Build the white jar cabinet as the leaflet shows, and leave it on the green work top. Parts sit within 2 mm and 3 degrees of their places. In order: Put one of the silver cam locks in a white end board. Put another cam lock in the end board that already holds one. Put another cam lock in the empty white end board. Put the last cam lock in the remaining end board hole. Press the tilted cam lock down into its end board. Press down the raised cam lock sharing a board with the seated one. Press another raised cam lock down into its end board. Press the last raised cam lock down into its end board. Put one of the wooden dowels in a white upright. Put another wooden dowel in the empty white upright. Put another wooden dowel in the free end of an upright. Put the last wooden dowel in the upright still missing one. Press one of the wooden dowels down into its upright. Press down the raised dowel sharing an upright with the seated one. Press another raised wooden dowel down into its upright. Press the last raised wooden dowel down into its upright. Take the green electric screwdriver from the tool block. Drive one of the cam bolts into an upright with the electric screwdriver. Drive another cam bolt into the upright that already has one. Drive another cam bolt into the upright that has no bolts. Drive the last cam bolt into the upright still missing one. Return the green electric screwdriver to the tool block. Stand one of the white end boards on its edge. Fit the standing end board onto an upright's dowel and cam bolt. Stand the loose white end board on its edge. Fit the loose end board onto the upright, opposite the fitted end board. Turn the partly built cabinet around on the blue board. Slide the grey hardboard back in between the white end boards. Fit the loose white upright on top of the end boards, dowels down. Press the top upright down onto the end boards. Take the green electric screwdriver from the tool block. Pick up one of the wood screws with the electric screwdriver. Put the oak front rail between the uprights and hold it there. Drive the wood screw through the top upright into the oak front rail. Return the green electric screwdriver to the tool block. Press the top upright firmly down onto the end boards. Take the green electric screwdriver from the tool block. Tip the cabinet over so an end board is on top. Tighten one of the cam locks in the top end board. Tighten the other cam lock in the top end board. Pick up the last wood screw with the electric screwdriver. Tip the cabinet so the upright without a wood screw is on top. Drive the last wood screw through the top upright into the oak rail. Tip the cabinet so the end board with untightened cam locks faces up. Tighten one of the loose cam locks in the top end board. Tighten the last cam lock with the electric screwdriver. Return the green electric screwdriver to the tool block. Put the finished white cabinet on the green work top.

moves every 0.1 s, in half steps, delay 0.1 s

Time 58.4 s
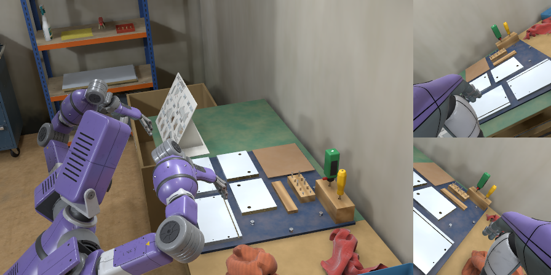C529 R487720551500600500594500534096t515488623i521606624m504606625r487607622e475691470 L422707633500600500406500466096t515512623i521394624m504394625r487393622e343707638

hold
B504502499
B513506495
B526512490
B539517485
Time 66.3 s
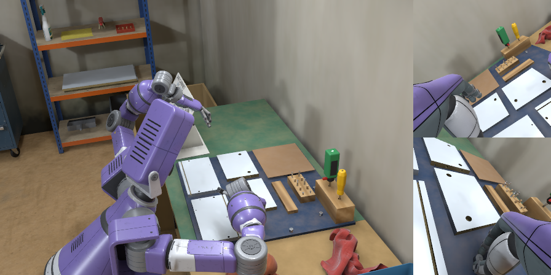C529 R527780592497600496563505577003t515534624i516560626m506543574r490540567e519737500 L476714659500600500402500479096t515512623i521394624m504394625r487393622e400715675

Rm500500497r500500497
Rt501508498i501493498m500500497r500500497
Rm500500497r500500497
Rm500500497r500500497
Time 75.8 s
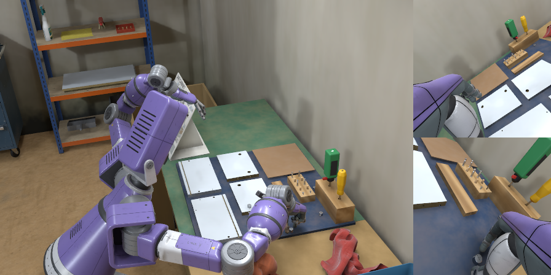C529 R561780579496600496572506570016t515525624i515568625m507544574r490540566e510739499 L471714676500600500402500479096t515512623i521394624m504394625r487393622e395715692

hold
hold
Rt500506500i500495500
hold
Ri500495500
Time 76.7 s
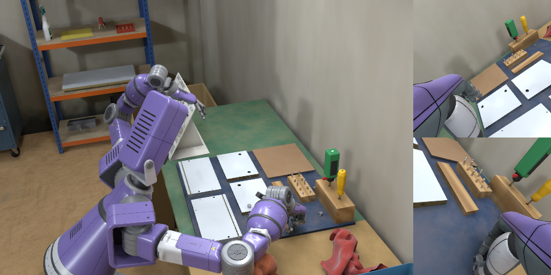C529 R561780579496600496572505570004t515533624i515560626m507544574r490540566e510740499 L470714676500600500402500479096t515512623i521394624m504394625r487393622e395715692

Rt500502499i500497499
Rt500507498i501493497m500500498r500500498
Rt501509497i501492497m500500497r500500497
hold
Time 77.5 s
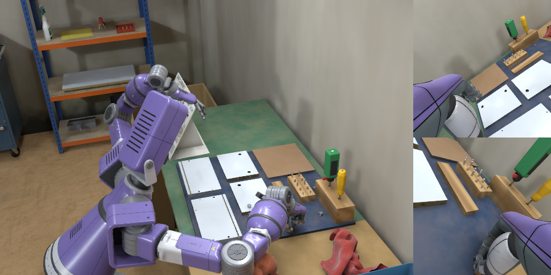C529 R561780579496600496572505570002t515535624i516559625m507544569r490541561e510740499 L470714676500600500402500479096t515512623i521394624m504394625r487393622e395715692

hold
Rm500500497r500501497
hold
R500496500m500500497r500501498
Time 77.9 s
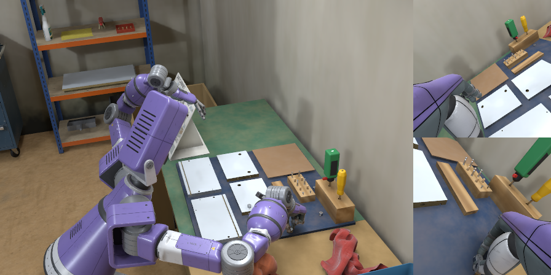C529 R561780579496600496572505570002t515534624i517558625m507544566r490541558e510740499 L470714676500600500402500479096t515512623i521394624m504394625r487393622e395715692

R500482500
R499466504
R494456513m500501498r500501499
R483460530
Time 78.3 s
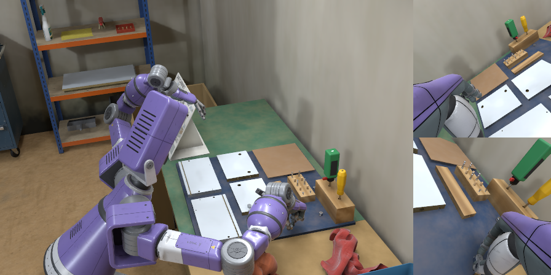C529 R561776580496600496572505570002t515534624i517558625m507544564r490542557e510738499 L471714676500600500402500479096t515512623i521394624m504394625r487393622e395715692

R464478559
R449494583500502500500
R442500595
R442502595
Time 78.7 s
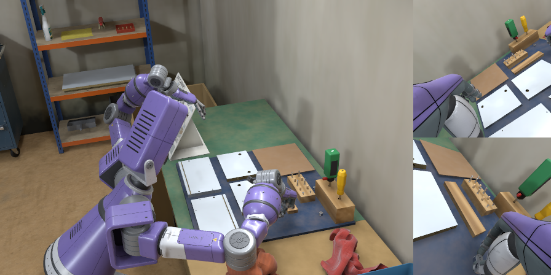C529 R552772593496600496572505569002t515534624i517558625m507545562r490543556e512735506 L470714676500600500402500479096t515512623i521394624m504394625r487393622e395715692

R444502592
R442502595
R442500595500502500500
R442500595t502509497
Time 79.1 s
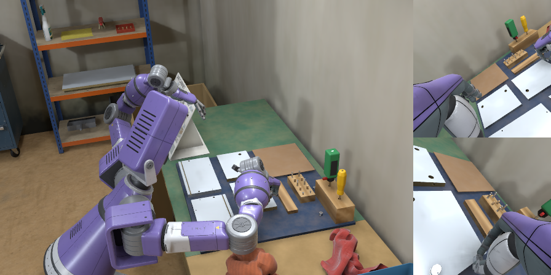C529 R542772610496600496572506569002t515534624i517558625m507545562r490543556e514734521 L471714676500600500402500479096t515512623i521394624m504394625r487393622e395715692

R441502592
R441502592501502498500
R443502593
R446500590e475482589
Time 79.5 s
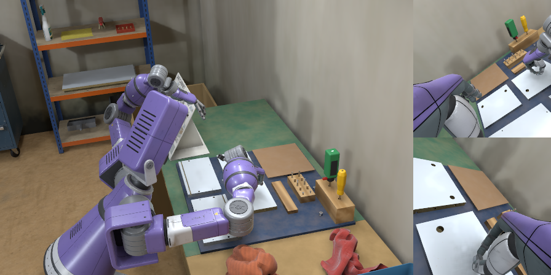C529 R528772632496600496574505568002t516535624i517559625m507545562r490543556e513733540 L471714676500600500402500479096t515512623i521394624m504394625r487393622e395715692

R449502583e473470576
R458504566e475478565
R475514539e484498541
R490518518e493506518
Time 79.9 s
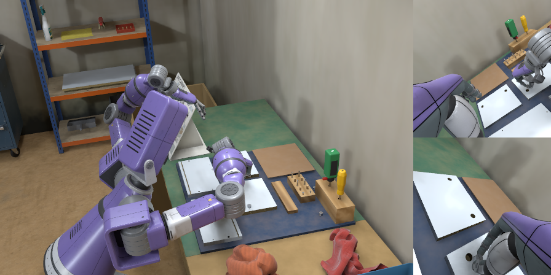C529 R519773647497600496574505567002t516535624i517559625m507545562r490543556e508729556 L470714676500600500402500479096t515512623i521394624m504394625r487393622e395715692

R498514506502502501500
hold
R500500500500500500500
hold
R501500498
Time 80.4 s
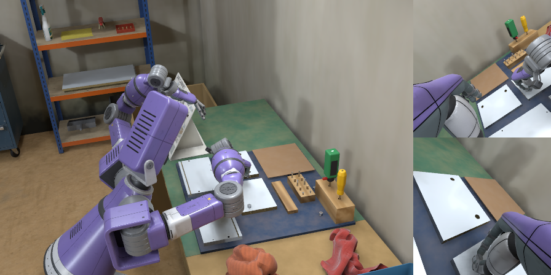C529 R518775649496600496574505567002t516535624i517559625m507545562r490543556e507730559 L470714676500600500402500479096t515512623i521394624m504394625r487393622e394715691

R501504498
R501506498
R500506500
R502504501
R502504501
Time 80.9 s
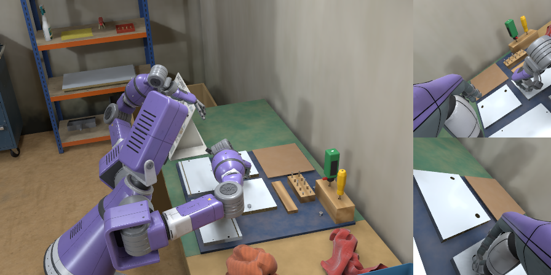C529 R518776649496600496574505567002t516535624i517559625m507545562r490543556e507730558 L470714676500600500402500479096t515512623i521394624m504394625r487393622e394715691

hold
R502502501
R502504501
R500504500
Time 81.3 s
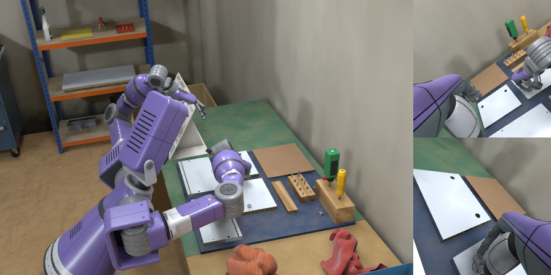C529 R518777649496600496574505567002t516535624i517559625m507545562r490543556e507730559 L470714676500600500402500479096t515512623i521394624m504394625r487393622e394715691

R498506499
hold
hold
hold
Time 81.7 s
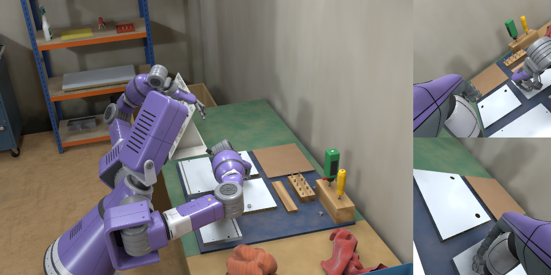C529 R518777649496600497574505567002t516534624i517558625m507545562r490543556e507730559 L470714676500600500402500479096t515512623i521394624m504394625r487393622e394715691

R500496500
R500490500
R500490500
hold
R500498500
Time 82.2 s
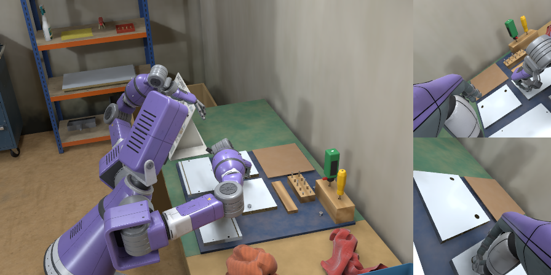C529 R518776649496600496574505567002t516534624i517559625m507545562r490543556e507730559 L471714676500600500402500479096t515512623i521394624m504394625r487393622e394715691

hold
hold
R500504500
R497508500
R497508500
